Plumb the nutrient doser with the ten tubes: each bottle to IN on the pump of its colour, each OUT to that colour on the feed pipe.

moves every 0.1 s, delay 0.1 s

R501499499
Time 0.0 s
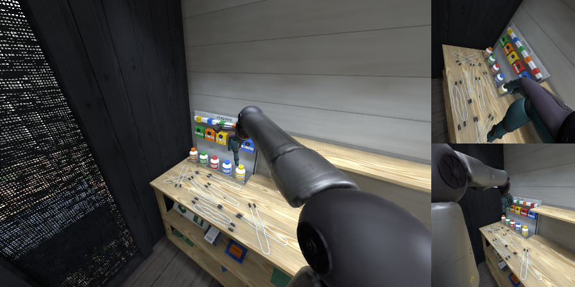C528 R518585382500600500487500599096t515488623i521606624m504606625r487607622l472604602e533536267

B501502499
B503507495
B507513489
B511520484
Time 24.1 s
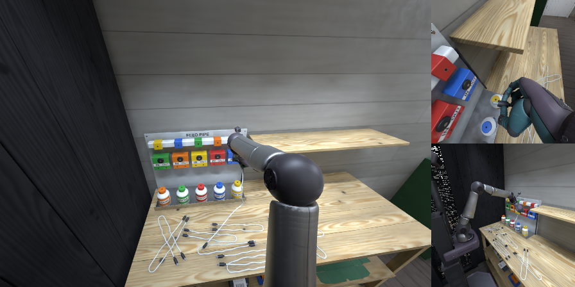C528 R529618416465580549594533512000t514535606i519556608m507545563r490544555l478542551e535546300

Rt505521488i504479485m500501498l500501499
Rt505516491i503483489r499500499
Rt505515492i503484490m500500499
R501508501l500499500
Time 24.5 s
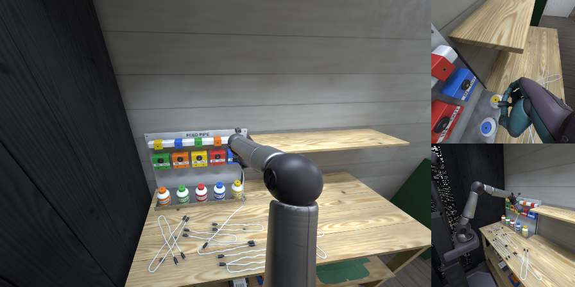C528 R529619416465580549594533511001t513535606i519556608m507546561r490544555l478543550e535546301

R503528504
R503549509500500501500
R501561515m500500501r500500501l501500501e501520532
R499561523
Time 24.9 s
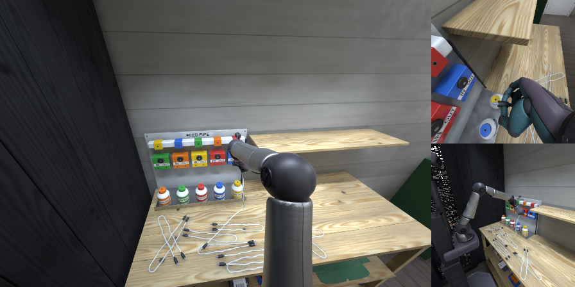C528 R530629419465580549593534511001t513535606i519556608m507545561r489544555l477542550e535548304

R496555534t504517491i503483488
R494544546
R493529556t505520488i504480485
R493517554t506523485i504477482
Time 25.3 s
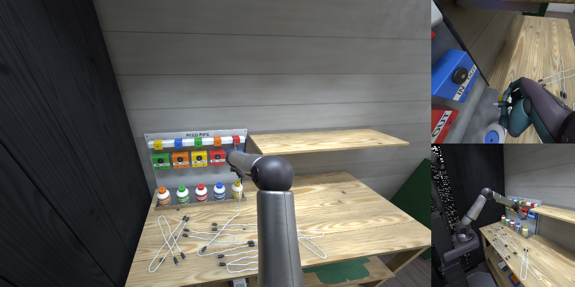C528 R528647431465580549593534511000t513535606i519556608m507545562r489544556l478542551e534558318

R496507536t507526482i505475479
Rt508528480i506473477
Rt509528479i506473476
Rt509524484i505476481m500500499r500500499l500500499
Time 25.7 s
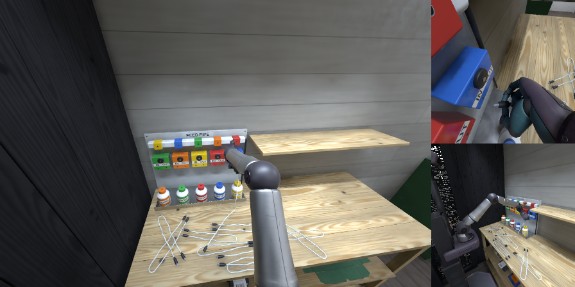C528 R527650442465580549593534511000t511536605i519556608m507545562r489544556l478542551e532570329

Rt508520487i504479484m500501498r500501498l500501498
Rt507516491i503482488
Rt507514493i503484490r500500499
Rm500499501l501499501
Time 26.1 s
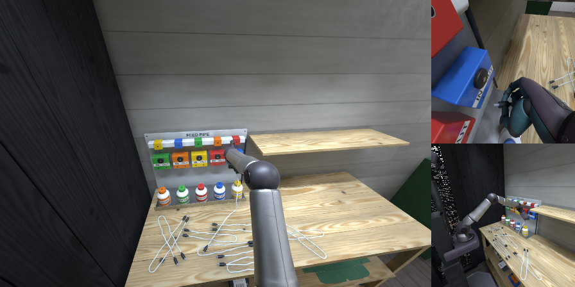C528 R527650443465580549593534511000t511536605i519556608m507546561r490544554l477543549e532570329

hold
hold
Rt505516490m500500501r500500501
hold
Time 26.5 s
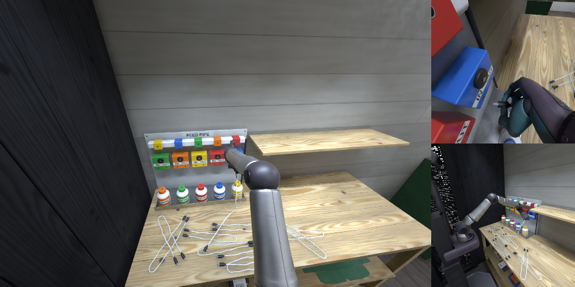C528 R527650443465580549593534511001t513535606i519556608m507545562r490544555l478542550e532570329

hold
R501499500
hold
R500500500e503499504
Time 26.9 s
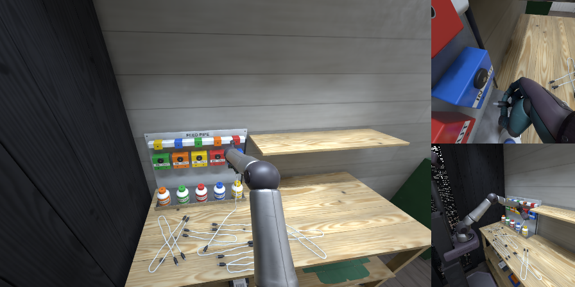C528 R527650443465580549593534512001t513535606i519556608m507545562r490544555l478542550e532570329

R500500499e502495504
Re501491505
Re499489506
Re498487507
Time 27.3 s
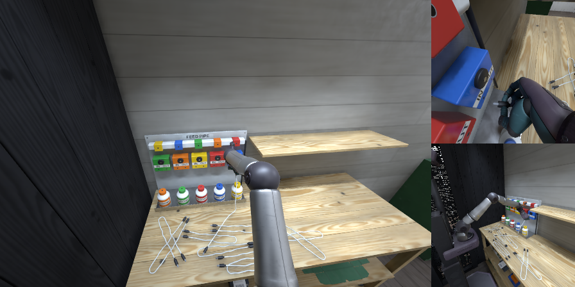C528 R527654443465580549593534512001t513535606i519556608m507545562r490544555l478542550e533573330

Re498487508
Re498486508
Re497486508
Re497487508
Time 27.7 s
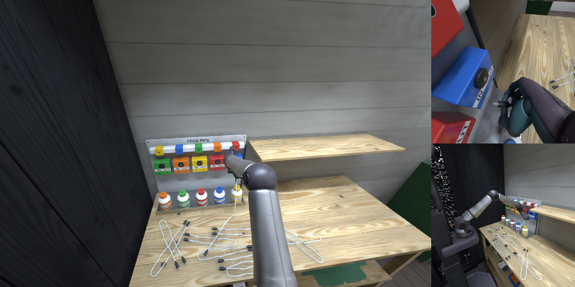C528 R527662443465580549593534511001t513535606i519556608m507545562r490544555l478542550e532576332

Re497488507
R501499499e498490506
Re498492505
R501498499e499494504
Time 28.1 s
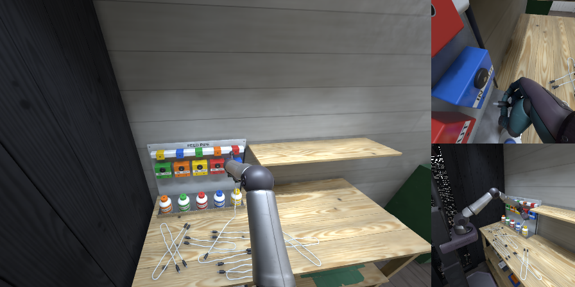C528 R527670443465580549593534511001t513535606i519556608m507545562r490544555l478542550e531579334

Re499496503
hold
hold
hold
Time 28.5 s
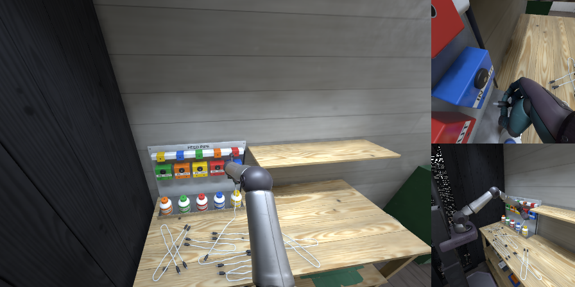C528 R527673443465580549593534512001t513535606i519556608m507545562r490544555l478542550e531580335

R500499502497505500500
R499499506495510500500t503514492i503485490
R498500509493514499500t503513493i503486491
R497500510492515499500t503512494i502487492
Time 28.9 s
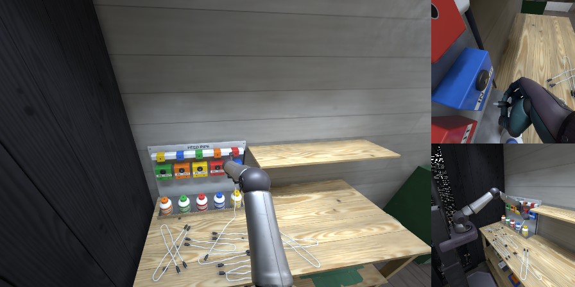C528 R527673444468581549594534504001t512535606i519556608m507545562r490544555l478542550e530582336

R497500510492516499500i502488492
R498499510493515499500t504511495i502488493
R498500508495511499500i500489494
R499499506t504512494i502487492l500500501
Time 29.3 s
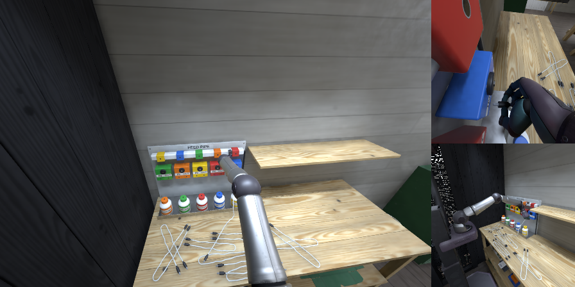C528 R526673448478586546593533484001t512535606i518556608m507545562r490544555l478542550e526594341

R500499504t503511495i502488493
R500498503
R500498502500501500500i498491494
R500498501t505510495i494495497
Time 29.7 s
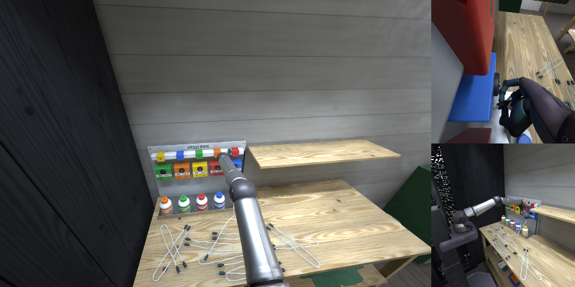C528 R526673450480587545593532481000t511536606i526553608m507545562r490544556l478542551e524602343

R501497501499502500500
Rt507511494i500488492
R502496502499502500500t507513493i502484489
R501495502499503500500t508515492i503482487
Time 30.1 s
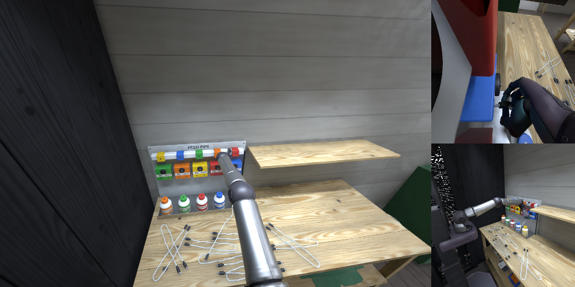C528 R526673450481587545592531479000t510536605i520557609m507545562r490544556l478542551e523605344

R500496504499504500500t508517491i502481487
R500497503500504500500t509518490i503480485
R499498502t510519489i504479484e492534503
Ri504480485
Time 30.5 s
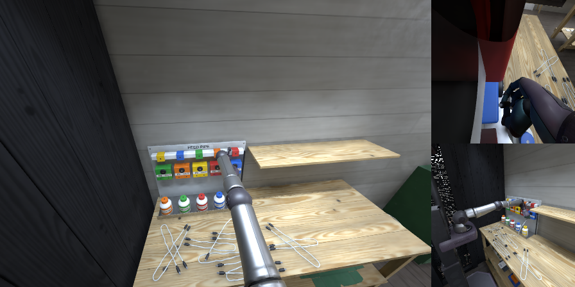C528 R526672452482588545591531475000t508537604i519555608m507545562r490544556l478542551e521615345

R501499497500501500500t512519490
R501498497
hold
hold
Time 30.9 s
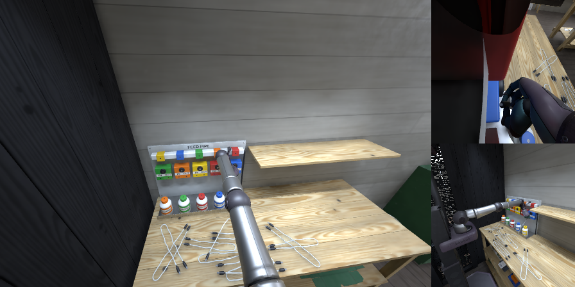C528 R526671452483588545591531473000t508537604i519555607m507545562r490544556l478542551e520618346

hold
hold
hold
hold
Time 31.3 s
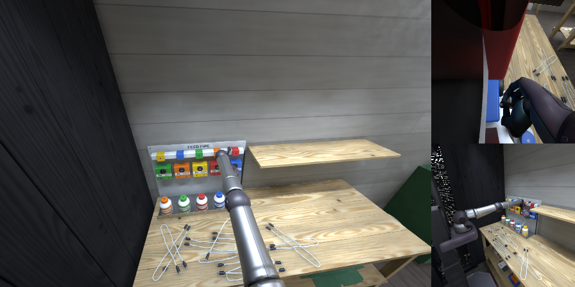C528 R525671452483588545591531473000t508537605i519555607m507545562r490544556l478542551e520618345

hold
hold
Rt512520488i504481486
hold
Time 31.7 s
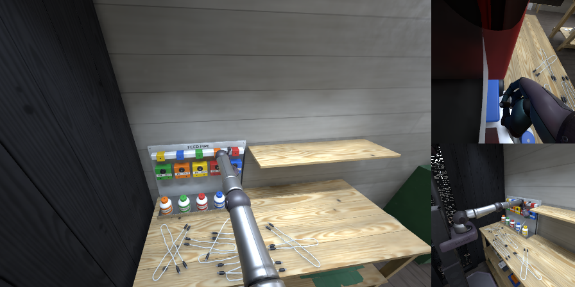C528 R525671452483588545591531473000t509536605i519555607m507545562r490544556l478542551e520618345

Rt513524484i505478483
Rt513526482i506476480
Rt513527481i506475480
hold
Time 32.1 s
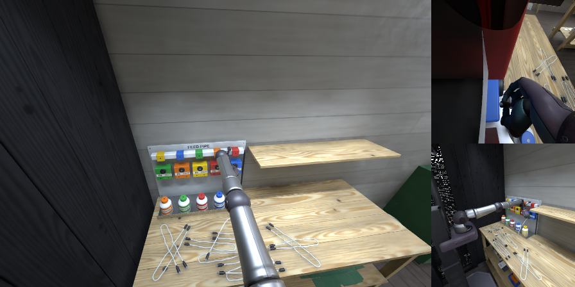C528 R525671452483588545591531473000t509537605i519555607m507545562r490544556l478542551e520618345

hold
hold
hold
hold
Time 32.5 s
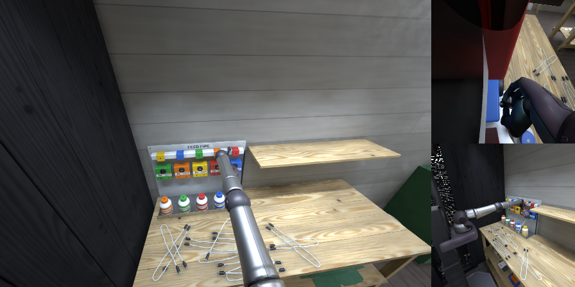C528 R525671452483588545591531473000t509537604i519555608m507545562r490544556l478542551e520618345

R502500498501497500500
R502500496502493500500
R502500493503491501500
R502500491504489501500e515448491
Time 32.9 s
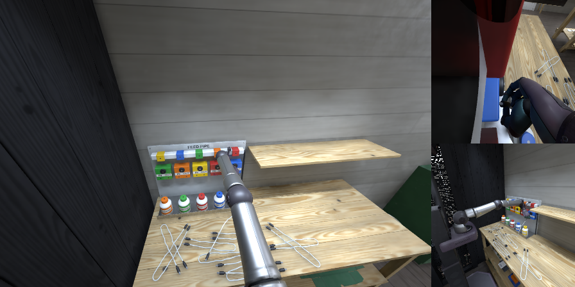C528 R526672451481587546592531478000t509537604i519555608m507545562r490544556l478542551e521611345

R502501491504487501500t513524483i505477481l501500500
R501501491505485501500t513521487i505480485m500500499r500500499l500501499
R501501491505484501500t512517491i503483489m500501498r500501498l500501498
R501501491505484501500t511513494i503487492
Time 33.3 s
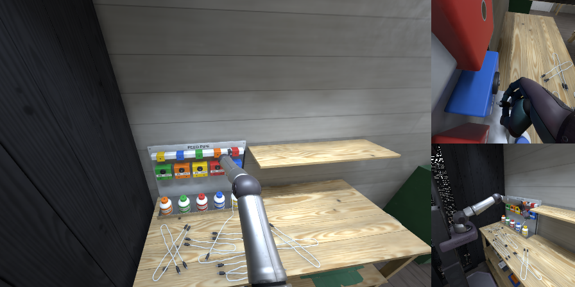C528 R525673449473584546594533494000t511536605i519556608m507545562r490544555l478542550e526595341

R501501492505484502500m499500500r500500499l501500500
R500501495504488502500t505514492i503486491m500499501r500500501
R500501498503493501500
R498500501
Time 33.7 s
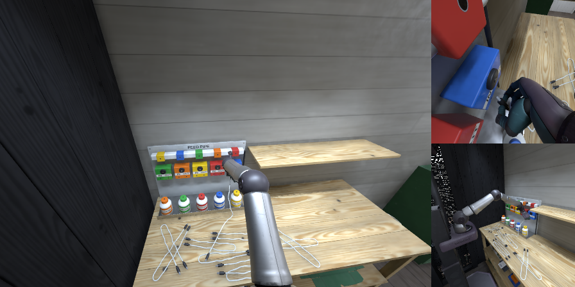C528 R525673447464581546593535511002t519534606i518557609m506545561r490544555l478543550e530586338

R498500503
R498499504
R498499504t501515493m500500501r500499500l500499501
R499498504
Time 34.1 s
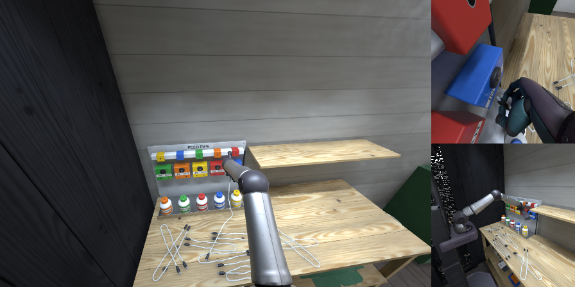C528 R524673448464581546593535513001t518534606i519557609m507545562r490544555l478543550e530587339

R499499504
hold
R500499502
R500499500t501515492i503485490
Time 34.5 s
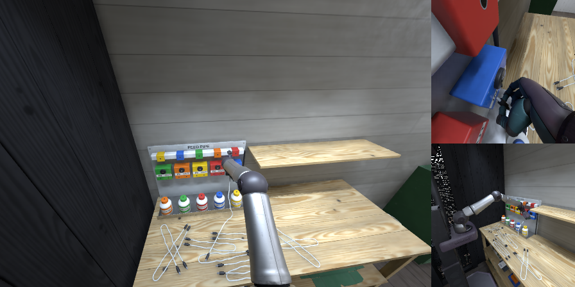C528 R524673450464581546593535512001t517534606i519557609m507545562r490543556l478542551e530589339

hold
hold
hold
hold
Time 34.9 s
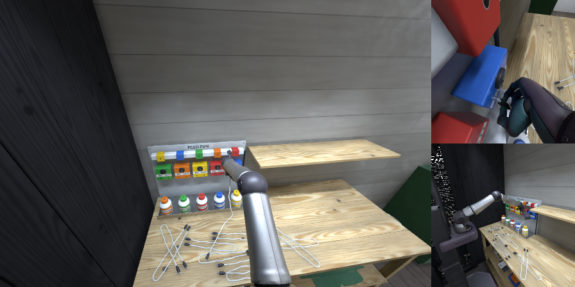C528 R524673450464581546593535512001t515535606i518557609m507545562r490543556l478542551e530589340

hold
hold
hold
Rt502514493
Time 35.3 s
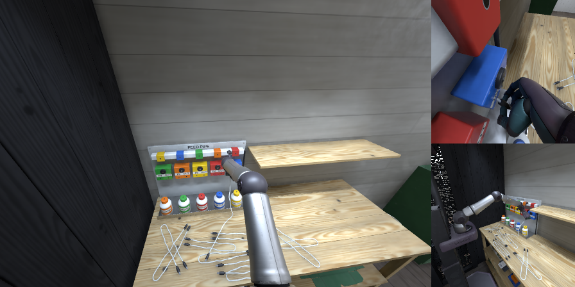C528 R524673450464581546593535512001t515535606i518557609m507545562r490543556l478542551e530589340

hold
hold
hold
hold
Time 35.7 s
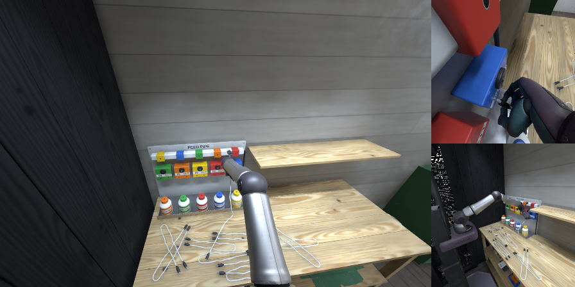C528 R524673450464581546593535512001t514535606i518557609m507545562r490543556l478542551e530589340

hold
hold
hold
hold
hold
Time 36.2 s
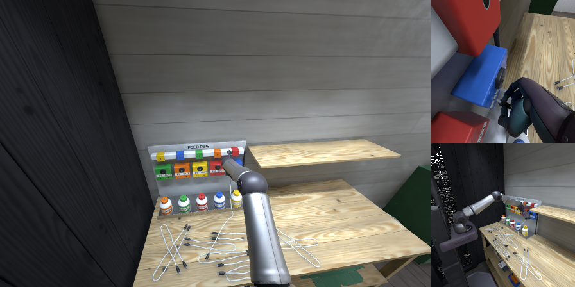C528 R524673450464581546593535512001t514535606i518557609m507545562r490543556l478542551e530589340

hold
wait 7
Rt503513494i504485490
hold
hold
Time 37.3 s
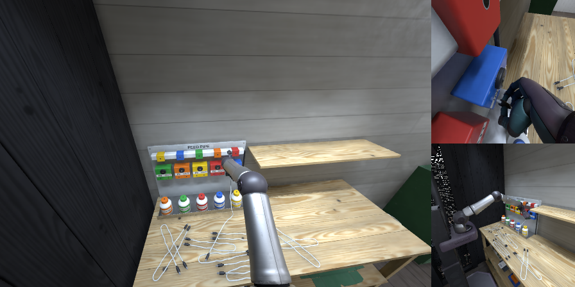C528 R524673450464581546593535512001t513535606i518556609m507545562r490543556l478542551e530589340

hold
hold
hold
hold
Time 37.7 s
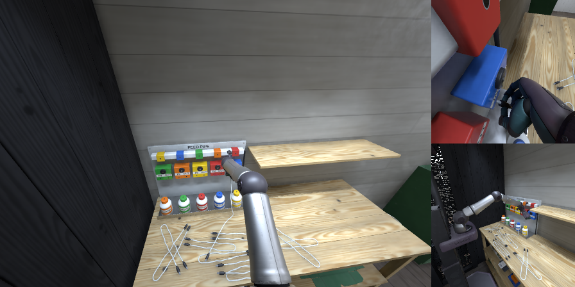C528 R524673450464581546593535512001t512535606i518556608m507545562r490543556l478542551e530589340

hold
hold
hold
hold
hold
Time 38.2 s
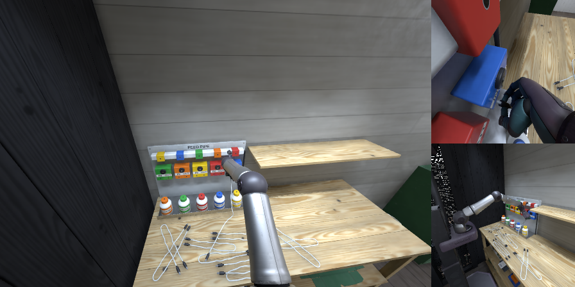C528 R524673450464581546593535512001t512535606i518556608m507545562r490543556l478542551e530589340

hold
hold
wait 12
Rt503514493
hold
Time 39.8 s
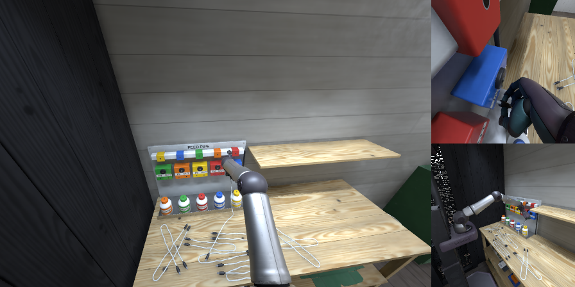C528 R524673450464581546593535512001t512535606i518556608m507545562r490543556l478542551e530589340

hold
hold
hold
hold
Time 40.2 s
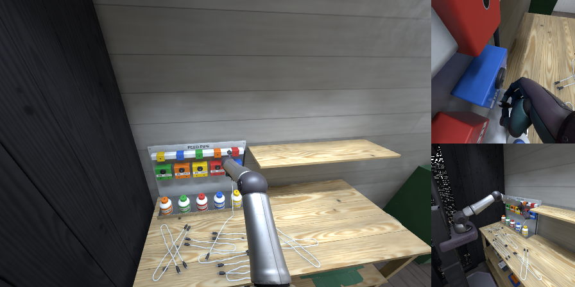C528 R524673450464581546593535512000t510535606i519556608m507545562r490543556l478542551e530589340

hold
hold
hold
hold
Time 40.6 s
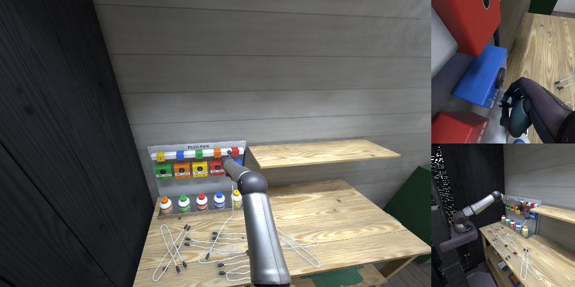C528 R524673450464581546593535512000t510535606i519556608m507545562r490543556l478542551e530589340

hold
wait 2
R501498496500499500500
R502496482500492500500
R504494465500485500500
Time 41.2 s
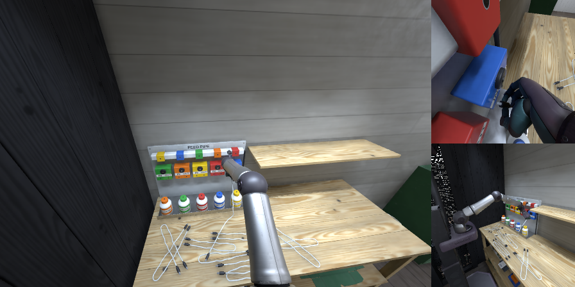C528 R524673450464581546593535513000t510535606i519556608m507545562r490543556l478542551e530589339

R503495451500479500500
R499499445500476500500
R494506445501475499500t507516490i504484489e521465476
R489512448502475499500t508519488i504481487
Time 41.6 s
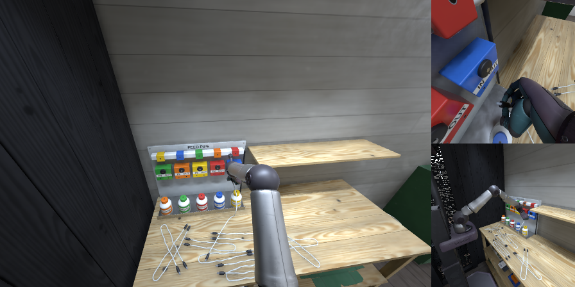C528 R524672437455581538589534531000t510535606i519556608m507545562r490543556l478542551e536575332

R486518451502476498500t508522486i505479485
R482523453503476498500t507518490i504482488m500500499l500501499
R480528457503476498500t507513493i503486492r500501499
R478532460504476498500i502487492
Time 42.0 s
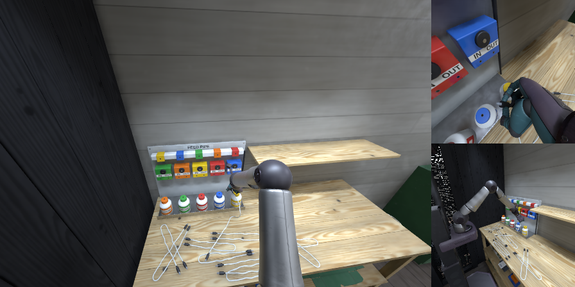C528 R519678420448581526577531556000t510536605i519555608m507545562r490543556l478542551e538567326

R477535463505477498500t507513493l501500500
R475537466505477498500
R474538469506477498500
R474538472507477497500m500500501r500499501
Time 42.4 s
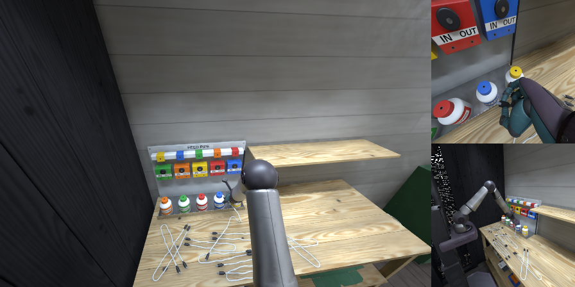C528 R511689407444582515559526576000t511536605i520556608m507545562r490544555l478542550e527568327

R475540474509477497500l500500501
R475541477510478497500e450541512
R475543479510478497500
R475545481511479496500
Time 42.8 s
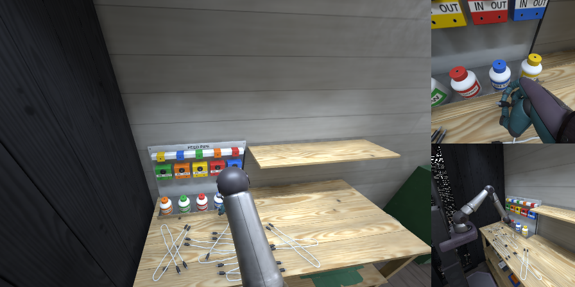C528 R503703398444583507537517591000t511536605i521556608m507545562r490543556l478542551e509579331

R477547483511479496500
R481546486511480497500
R488533491508486498500
hold
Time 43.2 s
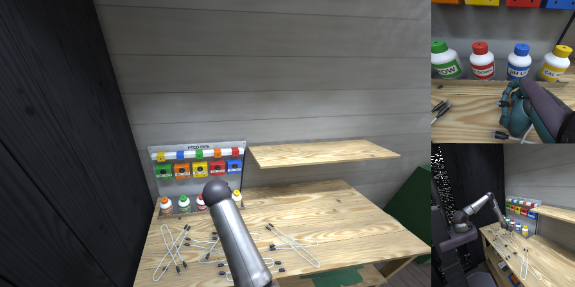C528 R495719392447585504514504599000t511536605i521556608m507545562r490543556l478542551e499595335

hold
hold
R501500499
hold
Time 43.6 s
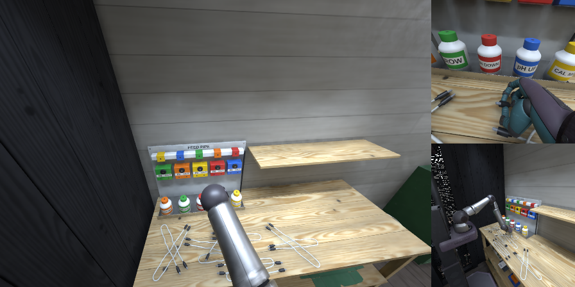C528 R493723391447585504508500600000t511536605i521556608m507545562r490543556l478542551e498601336

Rt507513493
R501505499e496508500
R501513499
R501519499
R501520499t506512494
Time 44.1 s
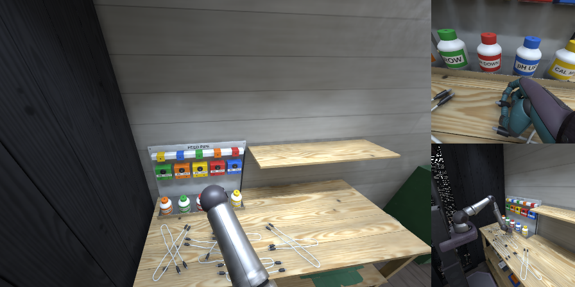C528 R493726391447585504508500600000t512535605i521556609m507545562r490543556l478542551e497604337

R501514500t502506498i500494497
R501508499t500499500i500501500
Rt499497500i500502500
Rt499495500i500504499
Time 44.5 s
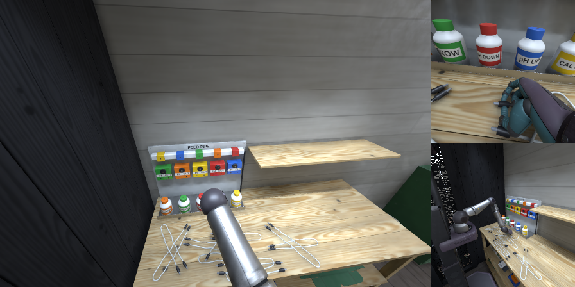C528 R493730391447585504508500600001t512535606i520557609m507545562r490543556l478542551e497607337

Rt501490501i499510499m500499504r500499502l500499502
Rt504490502i498510499m500499506r500498507l501497505
Rt505490501i498506499r500499507l501496506
R501500499t505494500i498501499m500500506r500499506l501499507
